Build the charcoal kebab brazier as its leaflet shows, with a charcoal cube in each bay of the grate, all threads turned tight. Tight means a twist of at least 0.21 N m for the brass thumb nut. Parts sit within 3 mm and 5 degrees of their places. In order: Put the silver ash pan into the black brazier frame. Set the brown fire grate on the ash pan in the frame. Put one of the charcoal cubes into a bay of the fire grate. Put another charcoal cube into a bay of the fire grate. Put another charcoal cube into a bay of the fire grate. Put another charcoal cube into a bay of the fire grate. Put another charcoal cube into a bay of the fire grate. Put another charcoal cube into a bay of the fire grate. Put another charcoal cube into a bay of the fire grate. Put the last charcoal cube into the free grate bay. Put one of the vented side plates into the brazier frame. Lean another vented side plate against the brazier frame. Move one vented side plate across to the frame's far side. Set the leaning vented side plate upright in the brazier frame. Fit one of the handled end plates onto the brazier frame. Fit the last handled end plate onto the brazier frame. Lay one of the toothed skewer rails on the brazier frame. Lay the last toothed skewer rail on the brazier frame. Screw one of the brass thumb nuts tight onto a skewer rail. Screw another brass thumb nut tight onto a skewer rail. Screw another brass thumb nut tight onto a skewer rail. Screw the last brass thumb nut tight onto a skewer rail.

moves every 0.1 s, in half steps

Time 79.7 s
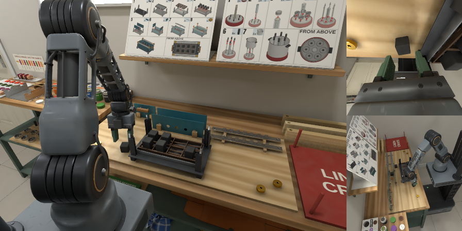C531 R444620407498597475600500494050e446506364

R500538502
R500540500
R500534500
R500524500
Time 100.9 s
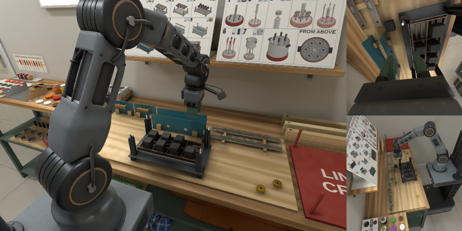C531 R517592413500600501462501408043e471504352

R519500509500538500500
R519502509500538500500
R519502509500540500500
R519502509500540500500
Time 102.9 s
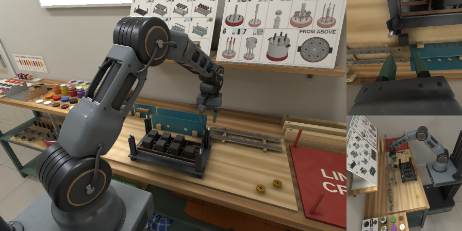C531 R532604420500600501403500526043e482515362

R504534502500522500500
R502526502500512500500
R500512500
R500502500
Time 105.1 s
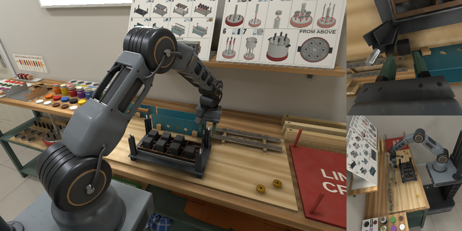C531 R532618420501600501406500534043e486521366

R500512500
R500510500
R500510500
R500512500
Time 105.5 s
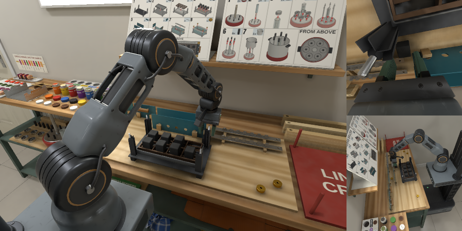C531 R532620420501600501406500534043e486522367

R500512500
R500512500
R500512500
R500512500
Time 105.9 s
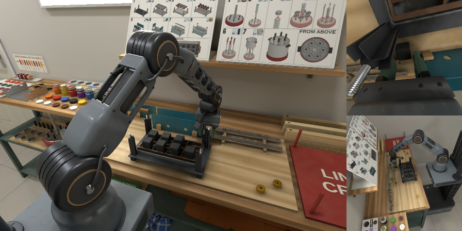C531 R532623420501600501406500534043e487523367

R500510500
R500510500
R500512500
R500512500
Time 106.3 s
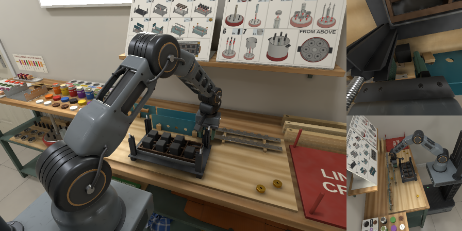C531 R532625420501600501406500534043e488524368

R500512500
R500508500
hold
hold
R500500500500502500484
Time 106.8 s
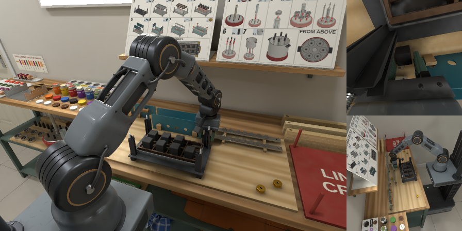C531 R532627420501600501406500534043e488525369

hold
hold
hold
hold
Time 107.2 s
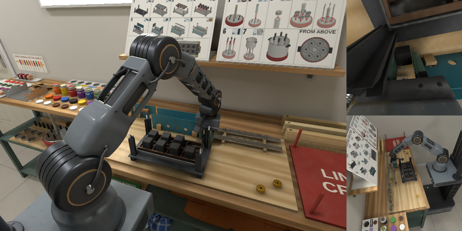C531 R532627420501600501406500535034e488525369

hold
R500498500
R500488500
R500474500500500500490
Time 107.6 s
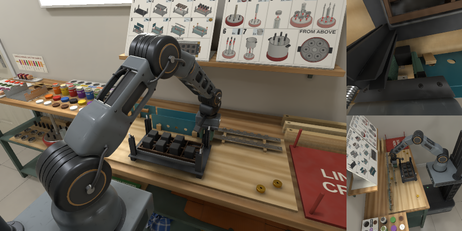C531 R532625420501600501406500535033e488525368

R500452500
R500430500
R498410498
R496400496
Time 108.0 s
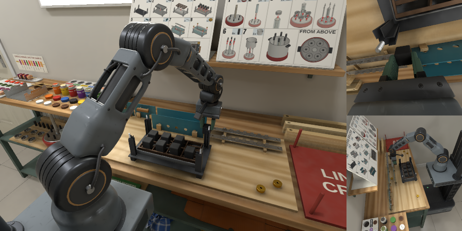C531 R532609420501600501406500535033e484518364

R493402491
R487408483500498500500
R478424472
R469438460
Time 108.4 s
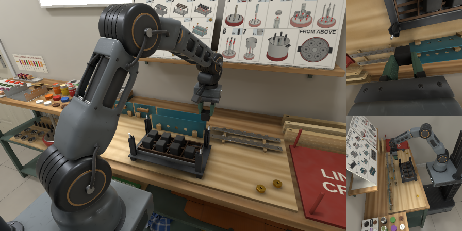C531 R528591415501600501406500534033e478509357

R462464451
R457486443
R458516445
R462542453
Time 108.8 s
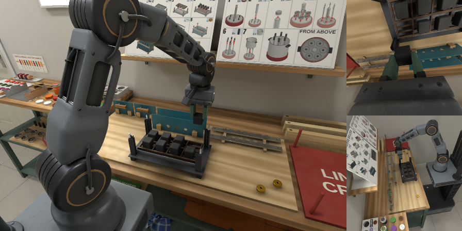C531 R519591404501600501406500534033e470502347

R473566466
R484582479
R491576489
R496556496
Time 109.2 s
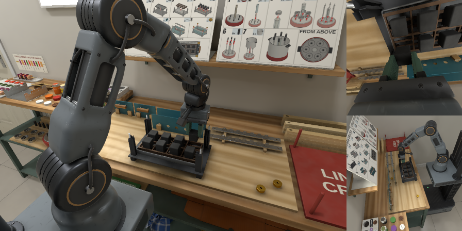C531 R516606399501600501406500534033e472503349

R498530498
R500512500
hold
hold
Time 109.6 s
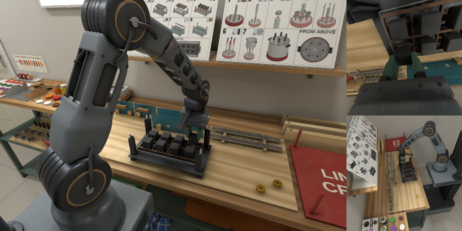C531 R516609399501600501406500534033e473504351

R500514500
R500528498500498502500
R500530498
R502522500
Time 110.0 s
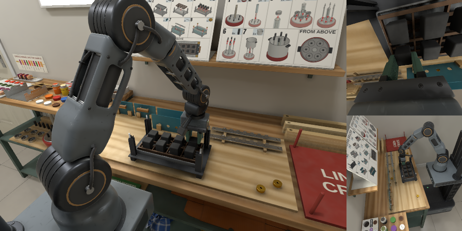C531 R516613399500600501406500533033e475506352

R500512500
hold
hold
R500500500500500500513
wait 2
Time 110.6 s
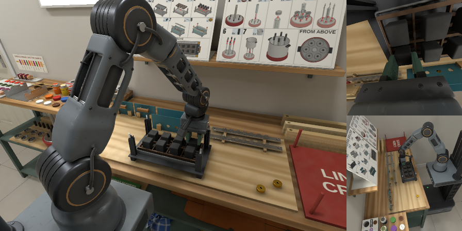C531 R516615399500600501406500533033e476506353

hold
hold
hold
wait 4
R500496500
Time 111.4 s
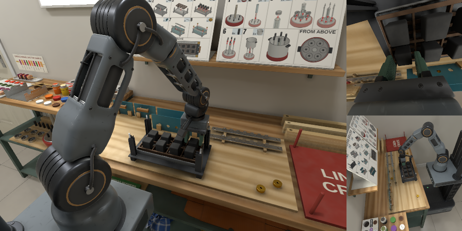C531 R516615399500600501406500533046e476506353

R500480500
R500460500
R498436504500496500500
R499420508500490500500
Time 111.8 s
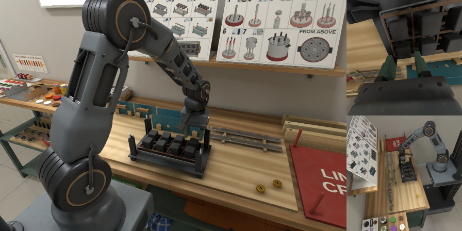C531 R516609399500600501406500533046e472504350

R497420516500480500500
R496432524500470500500
R495450533500464500500
R493466537500464500500
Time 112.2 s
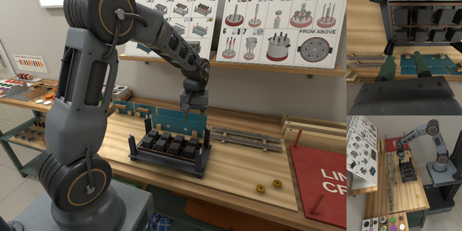C531 R515592404500600501401500513046e468501347

R491478541500464500500
R489484543500462500500
R490492545500462500500
R491496545500464500500
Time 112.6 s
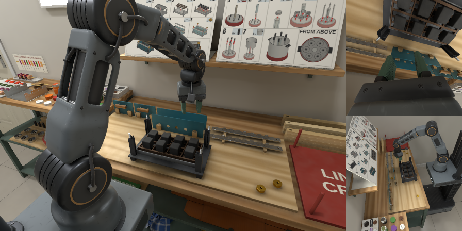C531 R513588413500600501401500485046e468502351

R492502547500464500500
R490504547500462500500
R490508545500462500500
R491510545500464500500
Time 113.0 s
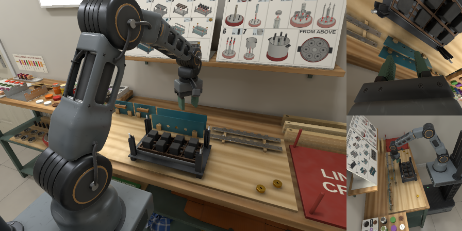C531 R511589423500600501409501459046e469506357

R491512545502464500500
R491514545502464500500
R491514543500464500500
R491516543500462500500
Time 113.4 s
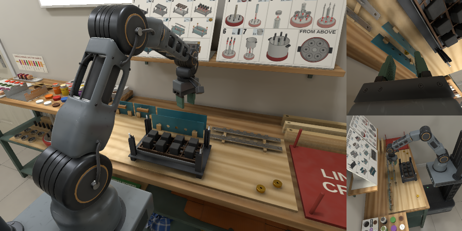C531 R509592433500600501423501436046e471510363

R490516545500462500500
R491518543500464500500
R491518543500464500500
R491518543502464500500
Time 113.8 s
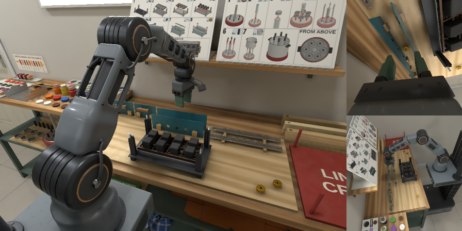C531 R507596442500600501444501417046e471516370

R490522547502464500500
R490526547500468500500
R493530541500478500500
R494528531500488500500
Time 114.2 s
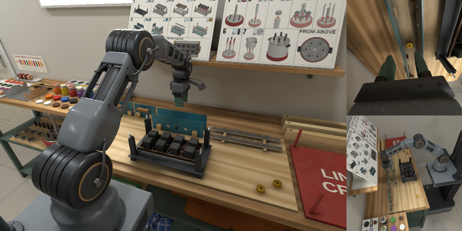C531 R505601451500600501464501407046e472524378

R495518516
R498506506
R502500500502500500500
hold
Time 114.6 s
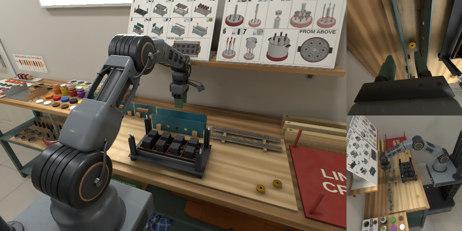C531 R504604454500600501466501406046e472526379

hold
R500518500500500500476
R500538500
R500554500
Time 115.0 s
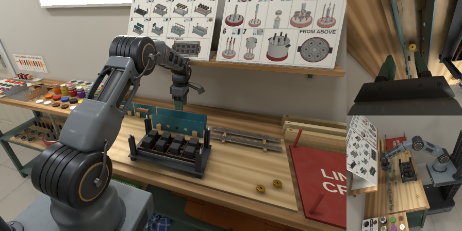C531 R504608454500600501466501406046e473527380

R500556500
R500550498
R500536500
R500518500
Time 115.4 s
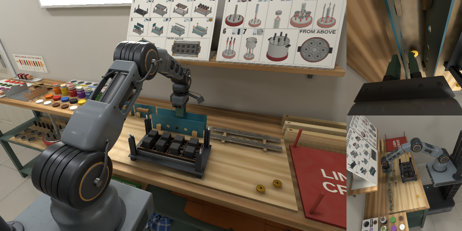C531 R504617454500600501466501406022e474531383

R500506500500500500500
R500500500
hold
R500500500500500500478
hold
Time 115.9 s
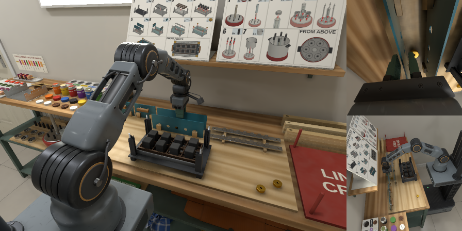C531 R504619454500600501466501406022e474532383

hold
hold
hold
hold
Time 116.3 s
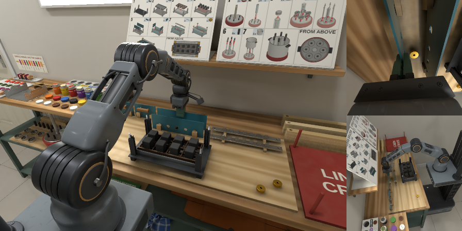C531 R504619454500600501466501406003e474532383

R500496500
R500482500
R500462500
R500434498
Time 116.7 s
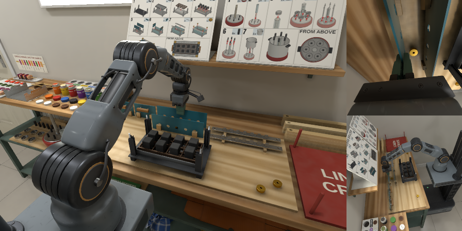C531 R504616454500600501466501406003e474531382

R500412494
R496406480
R493408462
R491418441
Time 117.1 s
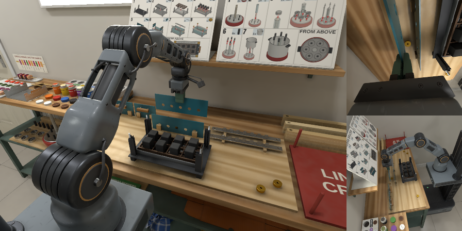C531 R503595448500600501466501406003e471520375

R488426425
R487436411
R484444405
R484454403
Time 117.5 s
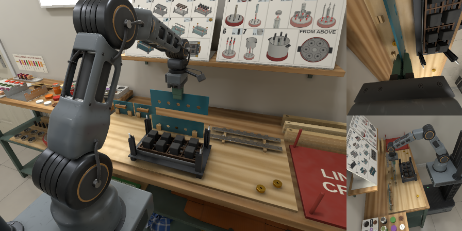C531 R501582429500600502466502406003e466506359

R485464409
R491492431
R495520456
R496538480
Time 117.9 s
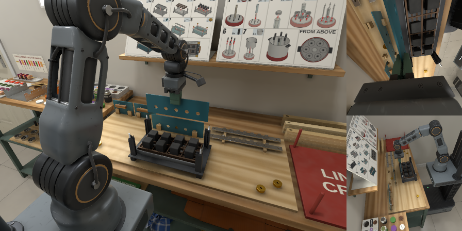C531 R499582417500600501466501406003e461499347

R500538494
R500524500
R500508500
hold
hold
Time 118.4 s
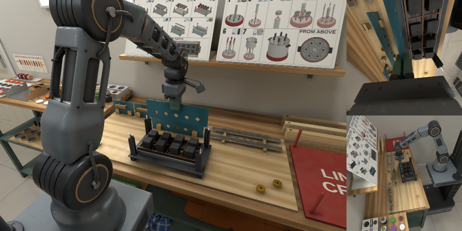C531 R499588416500600501466501406003e462500349

R500508500
R500522500
R500534500
R500540500
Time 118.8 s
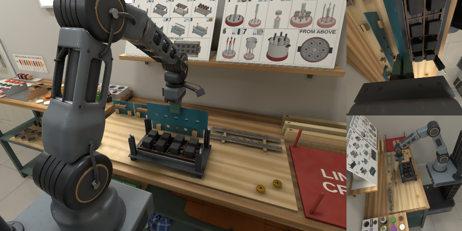C531 R499591416500600501466501406003e463501350

R500554498
R500564498
R500562500
R500552500
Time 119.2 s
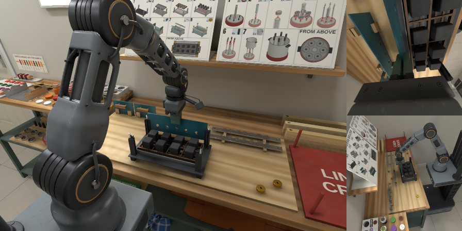C531 R499606416500600501466501406003e466504356

R500536500
R500522498
R500510498
hold
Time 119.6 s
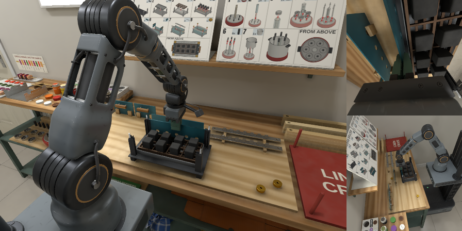C531 R499612416500600501466501406003e468506359

R500498500
hold
R500500500500500500540
R500500500500500500540
R500500500500500500540
R500500500500500500540
R500500500500500500540
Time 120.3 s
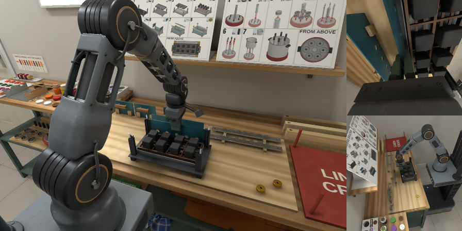C531 R499612416500600501466501406011e468506359

R500500500500500500535
hold
hold
hold
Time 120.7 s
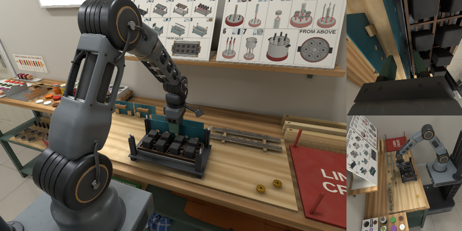C531 R499612416500600501466501406046e468506359

hold
hold
hold
hold
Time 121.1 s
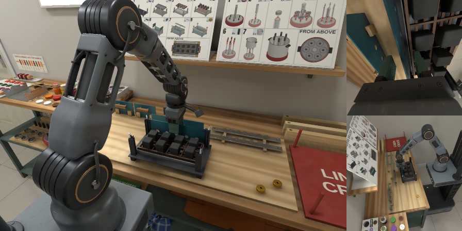C531 R499612416500600501466501406046e468506359

hold
R500496500
R500484500
R500470502
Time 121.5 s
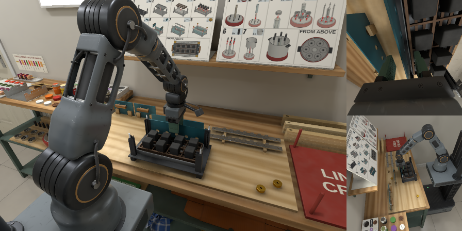C531 R499610416500600501466501406046e467506358

R501454510
R500448524
R500458548
R502476570
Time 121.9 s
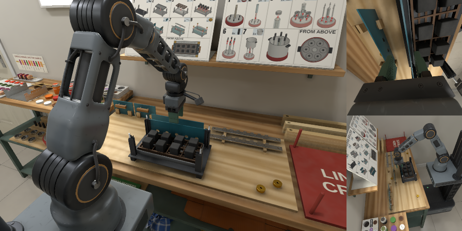C531 R499601419500600501466501406046e466505357

R500498580
R500510578
R500518556
R501520534
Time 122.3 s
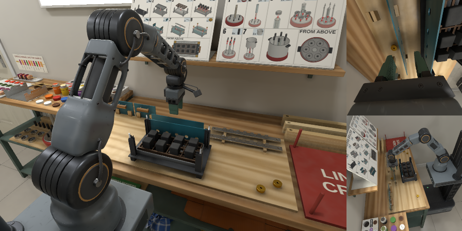C531 R499602437500600501466501406046e468512368

R501514514
hold
R500500500
hold
R500502500500500500476
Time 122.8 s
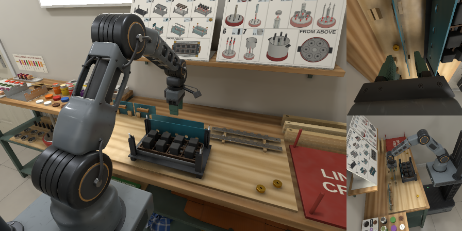C531 R499603438500600501466501406046e468514369

R500518500
R500538500
R500554500
R500558500
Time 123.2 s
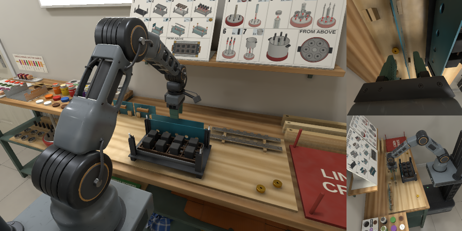C531 R499610438500600501466501406037e469516372

R500550500
R500536500
R500518498
hold
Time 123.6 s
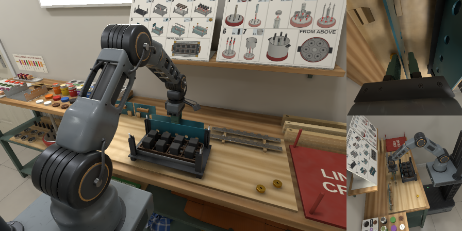C531 R499619438500600501466501406022e471520374

hold
hold
R500500500500500500478
hold
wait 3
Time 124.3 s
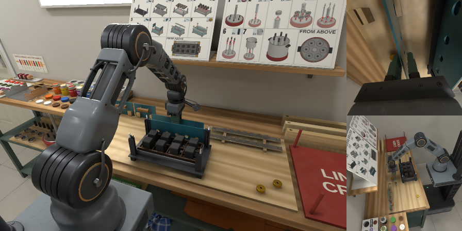C531 R499618438500600501466501406018e471520374

hold
hold
hold
R500498500
R500484500
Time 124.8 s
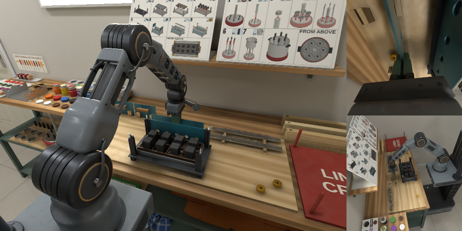C531 R499618438500600501466501406003e471520374

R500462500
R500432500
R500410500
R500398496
